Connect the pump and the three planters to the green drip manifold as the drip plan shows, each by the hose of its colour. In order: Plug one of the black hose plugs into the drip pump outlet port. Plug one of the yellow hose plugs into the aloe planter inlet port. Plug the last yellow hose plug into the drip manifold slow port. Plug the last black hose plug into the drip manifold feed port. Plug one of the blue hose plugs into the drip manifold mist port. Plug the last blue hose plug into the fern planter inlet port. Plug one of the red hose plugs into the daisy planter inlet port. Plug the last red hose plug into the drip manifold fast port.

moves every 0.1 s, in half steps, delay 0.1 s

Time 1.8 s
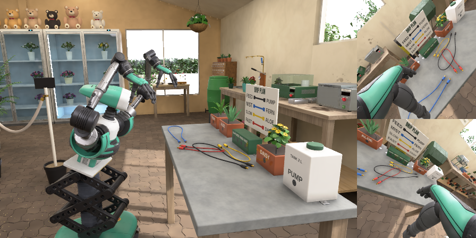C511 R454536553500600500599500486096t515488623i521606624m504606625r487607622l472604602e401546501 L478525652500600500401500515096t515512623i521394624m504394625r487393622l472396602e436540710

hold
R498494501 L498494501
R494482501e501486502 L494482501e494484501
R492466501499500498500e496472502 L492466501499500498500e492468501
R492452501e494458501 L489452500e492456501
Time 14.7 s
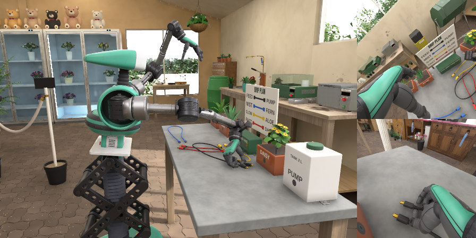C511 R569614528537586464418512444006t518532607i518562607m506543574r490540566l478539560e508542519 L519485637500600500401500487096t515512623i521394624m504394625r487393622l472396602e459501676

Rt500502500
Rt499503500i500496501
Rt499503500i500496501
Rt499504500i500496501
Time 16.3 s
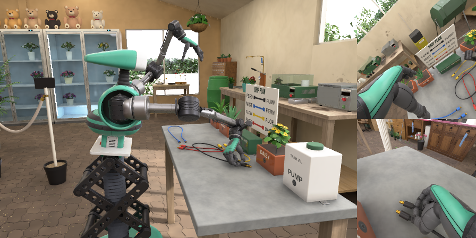C511 R569609529537586465418512444000t518536607i519553608m506543566r490540559l479540553e508539518 L519485637500600500401500487096t515512623i521394624m504394625r487393622l472396602e459501676

R495470504t502514492i503488493m500500497l500501498
R498488501t501512493i502489494m500500497r500501498l500501498
Rm500501498r500501499
Rl500501499
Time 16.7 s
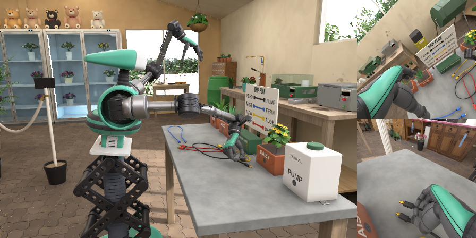C511 R569607529537586465418512444000t518536607i519553608m506544563r490541556l478541551e508537517 L519485637500600500401500487096t515512623i521394624m504394625r487393622l472396602e459501676

hold
R498498496500498500500t501513493m500501500r499502499
R499486477503488501500
R498474451504478500500
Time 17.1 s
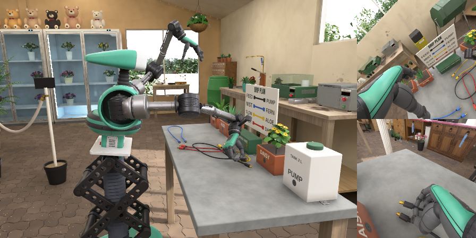C511 R569606528538586466420512441000t518536607i520553608m506545562r490543556l478542551e508535514 L519485637500600500401500487096t515512623i521394624m504394625r487393622l472396602e459501676

R498470425505470502500t501514492i502488492
R495476408506464504500t502516490i503486490
R495482402506460504500t502518489i503484489
R497488401506460504500t503520487i504482487
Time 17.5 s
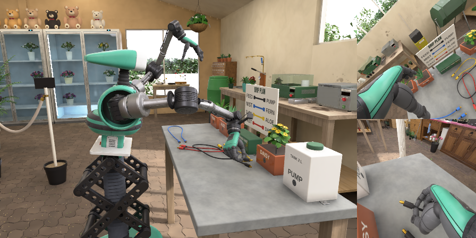C511 R568601508543588482439514422000t518536607i519553608m506545562r490543556l478542551e503527492 L519485636500600500401500487096t515512623i521394624m504394625r487393622l472396602e459501676

R497492401506462504500t503522485i505481485
R499496400505462507500t503524483i505479483
R498496399505462507500t503521487i504482487e437514405
R498496399502462506500t502517490i503485490e433530409
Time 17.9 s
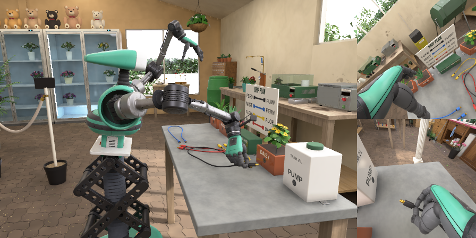C511 R568600491542591496460515410000t518537607i519553608m506545562r490543556l478542551e492526472 L519485637500600500401500487096t515512623i521394624m504394625r487393622l472396602e459501676

R500498398502462506500t502513492i503488492
R505498400502460506500t502516491i503486491
R515504404503460507500t502514492i503488492
R532510412502462506500t502516490i503486490
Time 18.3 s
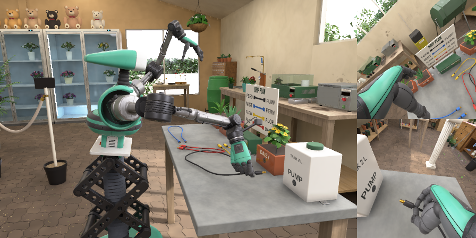C511 R569601469536592512489517402000t518537607i519553608m506545562r490543556l478542551e479530459 L519485636500600500401500487096t515512623i521394624m504394625r487393622l472396602e459501676

R552518434501466506500t502518489i503484489
R563522460500472504500t502520487i504482487
R558520488501484502500t503522485i504481485
R542516502t504524483i505479483
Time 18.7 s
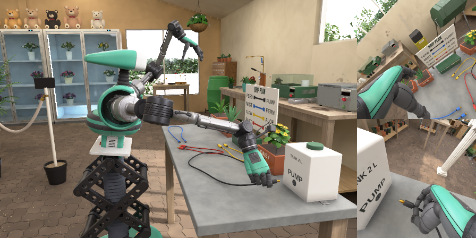C511 R579605461531593518505517402000t518537607i519553608m506545562r490543556l478542551e482532461 L519485636500600500401500487096t515512623i521394624m504394625r487393622l472396602e459501676

R524508505t503524483
hold
Rt502520487i504482487
Rt502516490i503486490m500500499r500501499l500500499
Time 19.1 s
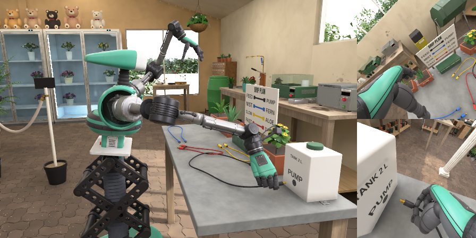C511 R582606462531593518505517402000t518537607i519553608m506545562r490543556l478542551e485533464 L519485637500600500401500487096t515512623i521394624m504394625r487393622l472396602e459501676

Rt501512493i502489493
hold
Rm500500501l501500501
hold
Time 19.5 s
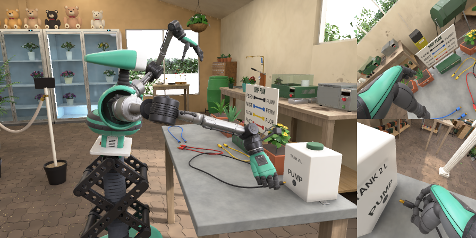C511 R583606462532593518505517402000t518537607i520553608m506545562r490544555l478542550e485533464 L519485637500600500401500487096t515512623i521394624m504394625r487393622l472396602e459501676

Rr500499501
R498498501500498500500
R496498506498492501500
R490498513495482504500
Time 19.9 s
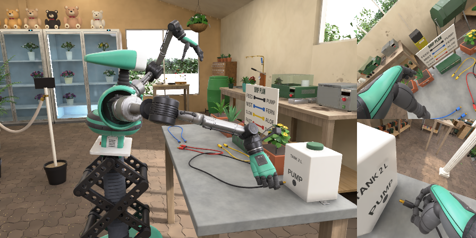C511 R582606463530593518508516402000t518537607i520553608m506545562r490543556l478542551e484533463 L519485637500600500401500487096t515512623i521394624m504394625r487393622l472396602e459501676

R485498522493472505500
R481498528492464506500
R480500528489462505500
R480500528489462505500
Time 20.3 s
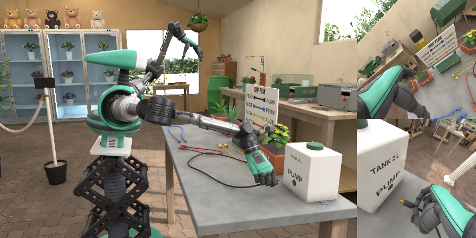C511 R578606468522596518532511406000t518537607i520553608m506545562r490543556l478542551e481532460 L519485637500600500401500487096t515512623i521394624m504394625r487393622l472396602e459501676

R480500530491462504500
R478502531491460504500
R478504531488460503500
R480506530487460501500
